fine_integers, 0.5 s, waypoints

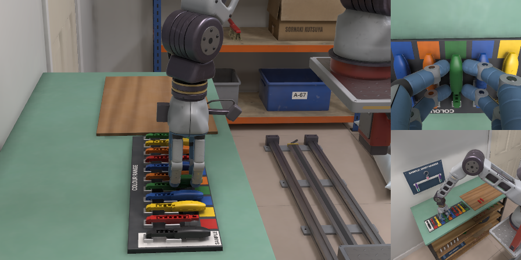R 729 396 39, 4 0 -100, -1 100 0, 14, tips 18 -14 147, 18 16 146, -18 15 146, -18 -14 146. Base. Camera 798 1325 511, -8 -92 -38, -100 8 2
72950,39641,3921,-134,31043,-2,1397,1849,-1426,14682,1842,1571,14616,-1842,1474,14620,-1842,-1438,14628,0,0,0

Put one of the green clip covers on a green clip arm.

72963,39644,2859,-134,31039,3,0,1849,-1025,14535,1842,901,14368,-1842,1001,14471,-1842,-966,14482,2,9,3
